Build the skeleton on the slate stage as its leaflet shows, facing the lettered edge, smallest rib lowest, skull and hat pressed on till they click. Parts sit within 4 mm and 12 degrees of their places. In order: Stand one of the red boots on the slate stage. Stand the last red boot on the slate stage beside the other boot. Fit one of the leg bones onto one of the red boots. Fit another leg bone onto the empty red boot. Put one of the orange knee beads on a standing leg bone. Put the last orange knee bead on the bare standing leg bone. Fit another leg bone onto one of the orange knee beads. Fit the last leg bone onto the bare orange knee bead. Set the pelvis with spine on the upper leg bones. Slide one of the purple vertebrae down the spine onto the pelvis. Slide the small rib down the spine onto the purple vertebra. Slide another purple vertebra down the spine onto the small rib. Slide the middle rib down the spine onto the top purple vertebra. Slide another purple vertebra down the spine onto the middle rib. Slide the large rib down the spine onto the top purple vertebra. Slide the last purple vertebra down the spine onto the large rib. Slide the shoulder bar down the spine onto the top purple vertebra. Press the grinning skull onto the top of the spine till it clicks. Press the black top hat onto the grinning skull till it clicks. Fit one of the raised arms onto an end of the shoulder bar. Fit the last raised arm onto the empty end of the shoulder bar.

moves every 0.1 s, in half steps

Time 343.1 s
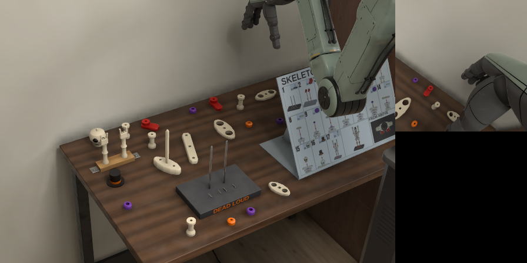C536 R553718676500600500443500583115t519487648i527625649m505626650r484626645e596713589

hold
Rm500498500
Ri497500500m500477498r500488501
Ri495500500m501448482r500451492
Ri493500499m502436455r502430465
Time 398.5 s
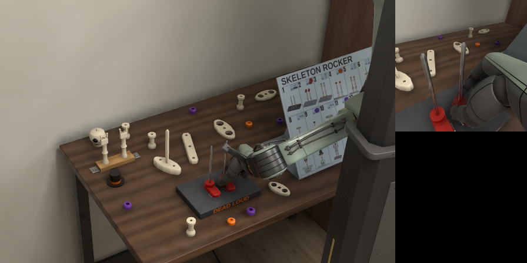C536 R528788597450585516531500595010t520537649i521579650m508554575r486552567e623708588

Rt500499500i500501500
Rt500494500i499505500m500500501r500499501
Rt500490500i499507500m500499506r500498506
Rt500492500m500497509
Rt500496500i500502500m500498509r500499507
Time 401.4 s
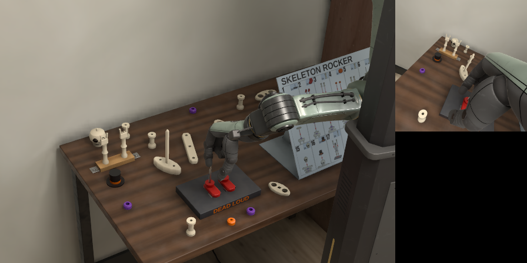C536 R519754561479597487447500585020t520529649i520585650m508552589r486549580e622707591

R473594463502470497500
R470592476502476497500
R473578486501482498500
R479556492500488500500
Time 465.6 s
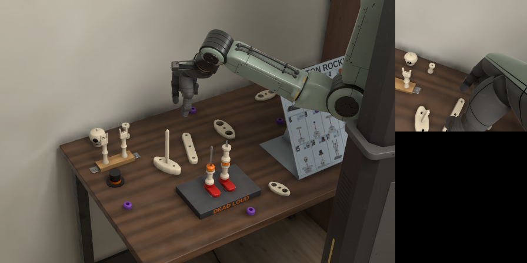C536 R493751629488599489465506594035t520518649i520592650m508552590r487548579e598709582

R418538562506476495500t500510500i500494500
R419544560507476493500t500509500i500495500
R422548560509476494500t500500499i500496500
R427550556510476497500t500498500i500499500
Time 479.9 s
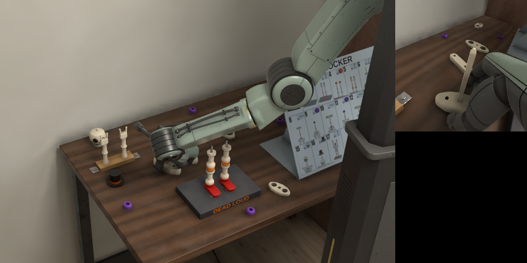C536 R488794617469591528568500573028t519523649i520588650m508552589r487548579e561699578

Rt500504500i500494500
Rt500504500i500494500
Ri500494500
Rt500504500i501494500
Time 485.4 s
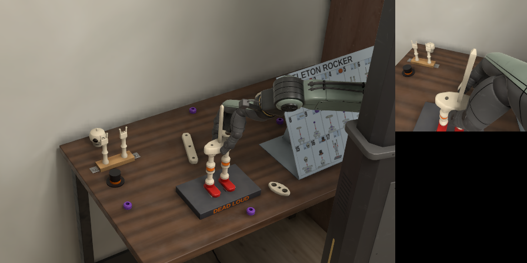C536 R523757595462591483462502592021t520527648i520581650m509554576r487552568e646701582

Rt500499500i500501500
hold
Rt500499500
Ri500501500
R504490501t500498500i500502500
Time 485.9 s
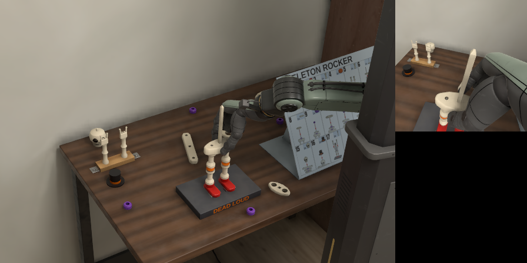C536 R523757595462591483462502592024t520525649i520583650m509554576r487552568e646701582

R509478504t500495500i500507500m500500502r500499502
R511470505t500494500i500507500m500499507r500498506
R511470505t500497500m500498509r500499506
R506482502m499499509r500499507
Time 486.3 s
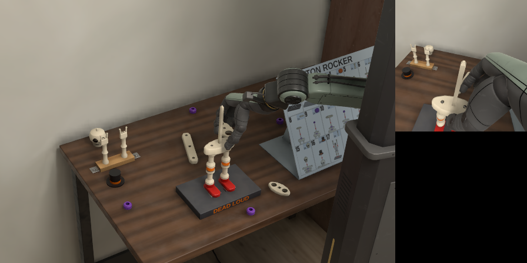C536 R525752596462591483462502592031t520521649i520590650m509553581r487550572e648700581

Rm499500506r500499506
R500500500r500498505
Rm500501502
Ri499501500
Rt499497501i499506501
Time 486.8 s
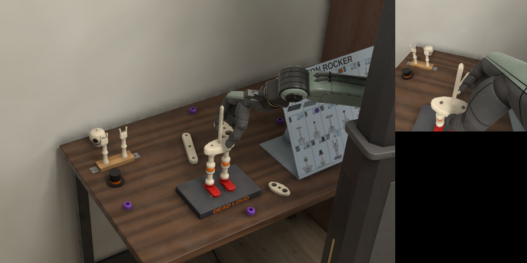C536 R526750596462591483462502592032t520521649i520591650m508553589r487548579e649700581

Rt499487502i499516502
Rt500475501i500526500
Rt500472498i500525497
Rt501480497i501517497
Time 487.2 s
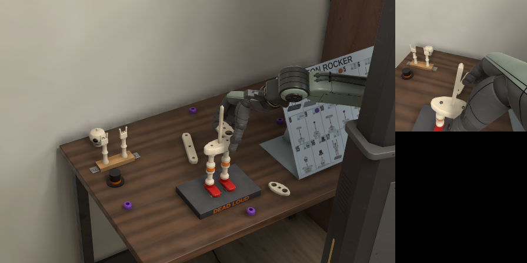C536 R526751596462591483462502592070t519496650i519617650m508553589r487548579e649700581

hold
Rt500497499
hold
hold
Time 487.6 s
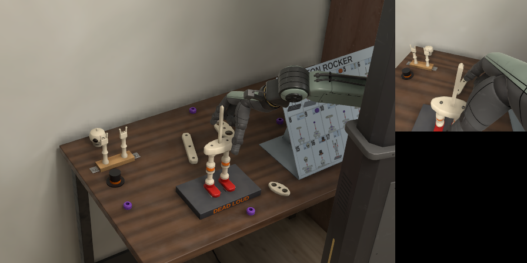C536 R526751596462591483462502592082t520487647i520625648m508553589r487548579e649700581

hold
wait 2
R499478504t500507501i500492501
R497452508t500510501i500489501
R489428509t500512501i500488501
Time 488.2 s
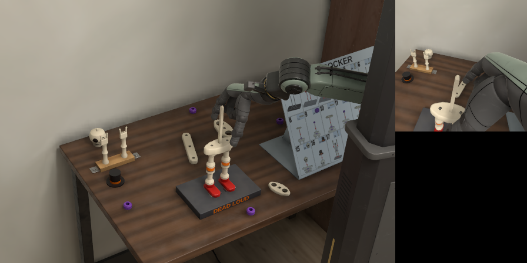C536 R526745597462591483462502592072t520494649i520617649m508553589r487548579e648700580

R479412509t500511500i500490500
R463414507503500500500t500511500i500489500
R450426504t500510499i500489497
R437444499t500509495i500489491
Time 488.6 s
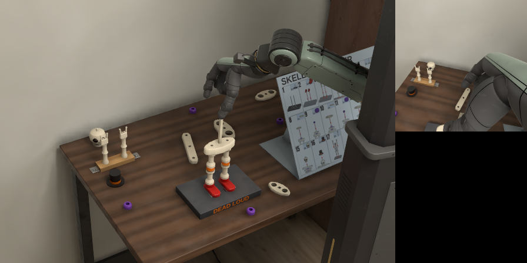C536 R518727599462591484462500592051t520507649i520603649m508553589r487548579e637705580

R428462494t501510488i501490486
R423482486503500500500t502510484i502491485
R420500481i502492490
R420522474t501506491i501497495
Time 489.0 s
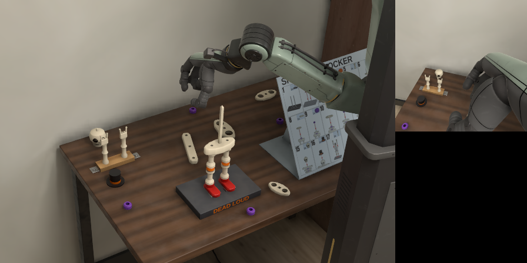C536 R499723595463591485462500593030t522521632i522588631m508553589r487548579e616709581

R424540469t500506496i500497499
R430558467t500504498i500496500
R440570464499498502500
R451578462t500501500
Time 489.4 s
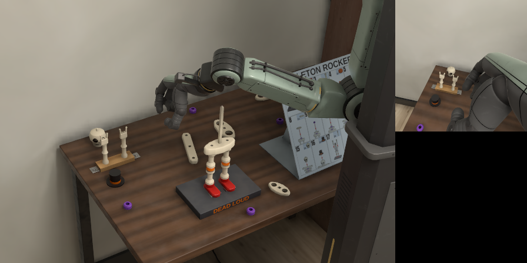C536 R484737587463592485461500592024t522526629i522584631m508553589r487548579e604709580

R460584463499498502500t500503500
R467590466t500501499i500498499
R474594468500498500500t501504499i501496499m500500498r500500499
R478594469t501500500i500499500m500499500r500500501
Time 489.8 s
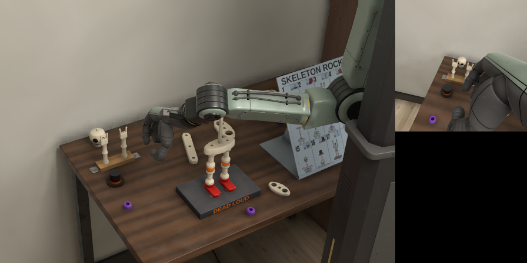C536 R477757580464592484460500592019t522529628i523581630m508553588r487548579e599709579

R480596473499498502500t500501500i500502500m500500501
R480598476499498502500r500500501
R483598480i500501500
R479590488
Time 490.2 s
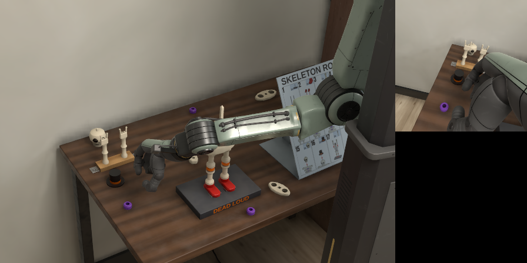C536 R472778575463592484459500591020t522529628i523583630m508553590r487548580e592708577

R479582492500498500500
R481562496
R486542499
R493522503
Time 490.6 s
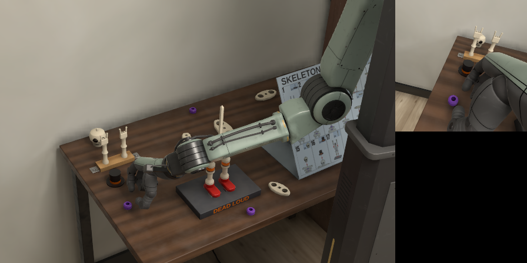C536 R468790574464592484459500591020t522529628i523583630m508553590r487548580e583707575

hold
hold
hold
R489510502
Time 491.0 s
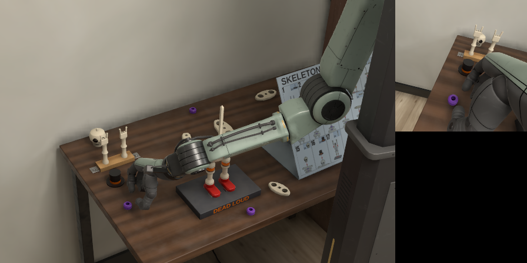C536 R467791574464592483459500591020t522529628i523583630m508553590r487548580e582707575

R478520504
R475528504
R480534503
R489532502
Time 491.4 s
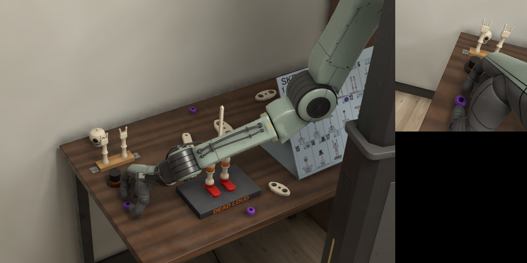C536 R463797575464592483458500591020t522529628i523583630m508553590r487548580e574704574

R496524502
R500512500
R502504501
R500500500
hold
Rt500501500i500499500
R500502500t500505500i500496500
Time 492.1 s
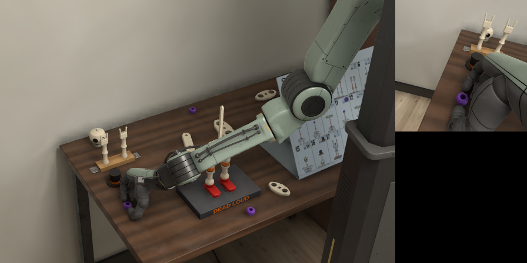C536 R462800575463592483459500591020t522529628i523583630m508553590r487548580e570703573

Ri500496500
R500502500i500496500
Rt500502500i501496500
Ri501496500
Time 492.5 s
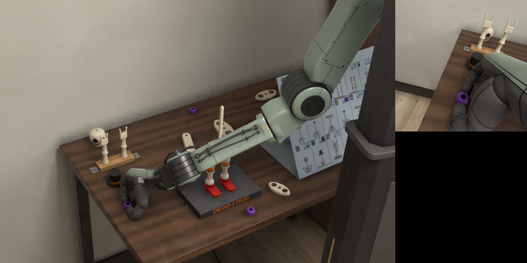C536 R462800575463592483459500591013t523534628i523578630m508553590r487548580e570703573

Rt500502500i501496500
Rt500503500i500496500
Rt500504500i500496500
Rt499500500i500499500
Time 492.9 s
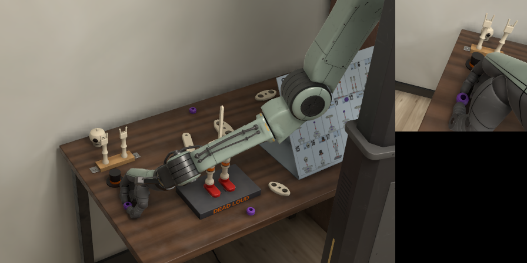C536 R462800575464592483459500591009t523536628i524574631m508553590r487548580e570703573

Rt500502499i501498498m500500497r500500497
Rt500503499i501497498m500499496r500500496
hold
R500498500t500504499i500496499m500500496r500500496
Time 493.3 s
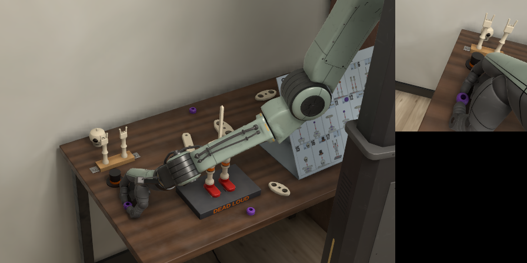C536 R462800575464592483459500591008t523536628i524574630m508552586r487548576e570703573

R500486500m500500496
R500470500t500502499i500497499m500500496r500500497
R506456505500502500500t500501500i500498500m500500496r500501497
R519450509500504500500m500501498
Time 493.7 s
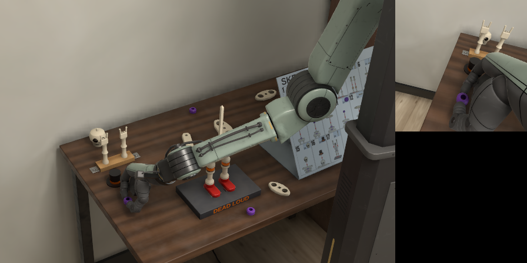C536 R463795576464592484459500591008t523536628i524574630m508552581r487549572e575704574

R525440513500506500500t500502499r500501499
R528430516500508500500i501496498
R530422517501508498500t500503499m500500499r500501499
R533414519501508498500t500503499m500500498
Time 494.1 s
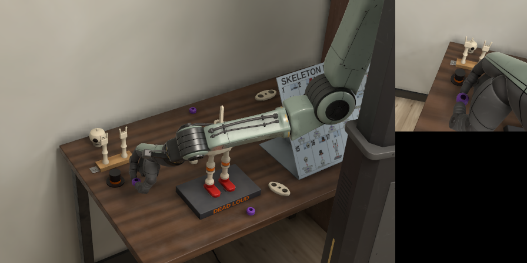C536 R469779579463592486464500593008t523536628i524574630m508553580r487550571e587708576

R535408520501510498500i501496498m500500497r500501498
R537406520501510498500m500501497r500501498
R540408519501508498500t500504498i500495498r500501498
R542410521501506498500r500501498
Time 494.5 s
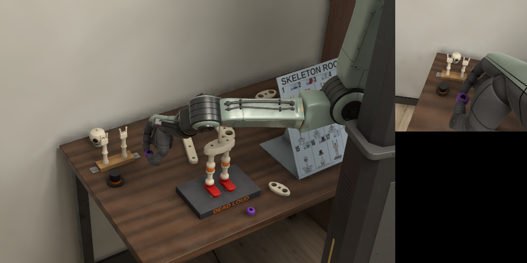C536 R478759583463592489470500596008t523536628i524574630m508554577r487551569e596709578

R545412520500506500500
R550414519500506500500
R557418520501506498500
R565424520500504500500
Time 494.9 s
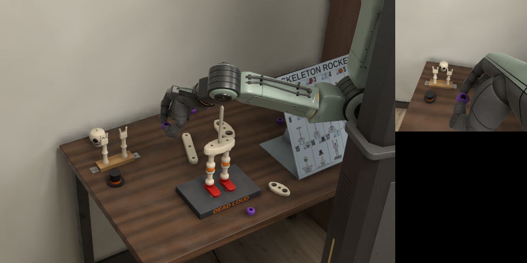C536 R489740588463592490474500597008t522537628i524574630m508554576r487552567e604709580

R572432520500504500500
R582442520500504500500
R587454519
R590466516500502500500
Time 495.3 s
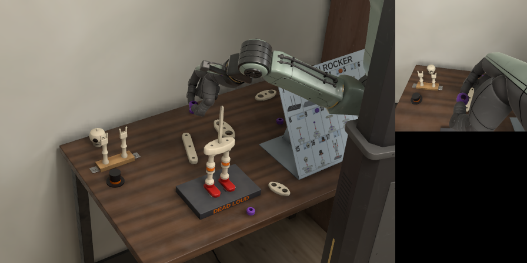C536 R506726592462592491476500597008t522537628i524574630m508554576r487552567e618709582

R582478513499504502500
R567490509
R544502507500502500500
R522514504
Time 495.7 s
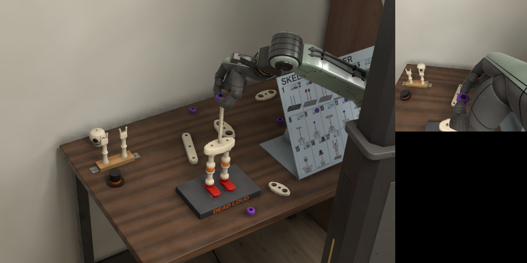C536 R521724594460591491478500598008t522537628i524574630m508554576r487552567e632706586

R509516501t500503499
Rt500501500i501497499m500500501r500499501
Rm500499503r500499503
Rm500499504r500498504
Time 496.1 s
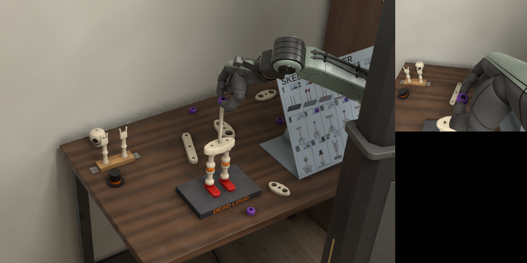C536 R522726594461591491478500598009t522536629i524574630m508554577r487551568e635705586

Ri500497499
hold
R499504502
R499506502498500499500t500502499m500500502r500500501
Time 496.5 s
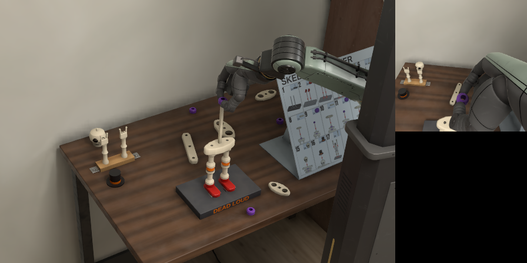C536 R522726594461591491478500598008t522536629i524574631m508553580r487550571e634705586

R499506502
R499506502497500500500
R500506500
R502508501
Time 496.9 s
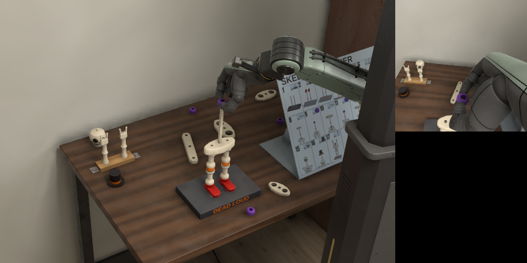C536 R522727594461591489478502598008t522536629i524574631m508553582r487550572e635705585

R500508500
R500508500
R500508500
R500508500
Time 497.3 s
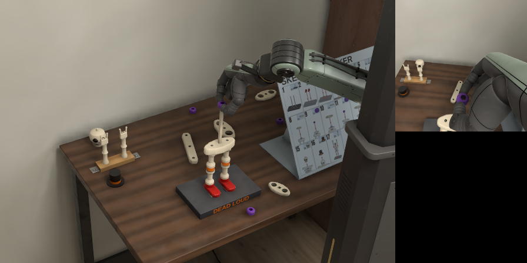C536 R522729594461591490478502598008t522536629i524574631m508553582r487550572e636705586

R500508500
R500506500
hold
hold
hold
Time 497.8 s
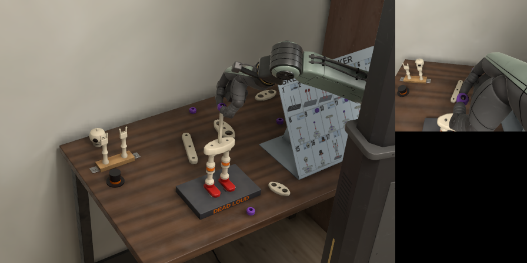C536 R522730594461591490478502598008t522536629i524574631m508553582r487550572e636705586

R500526500
R500552500
R502566501
R502572501
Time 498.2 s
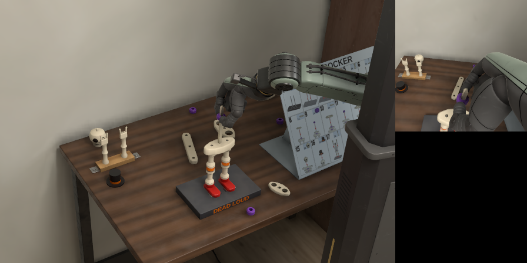C536 R522740594461591490478502598008t522536629i524574631m508553582r487550572e638704586

R502572501t500503499m500500499
R500568500i501496499m500500498r500500499
R501554498i501496498m500500497r500501498
R503536500t500504498i501495498m500500497r500501497
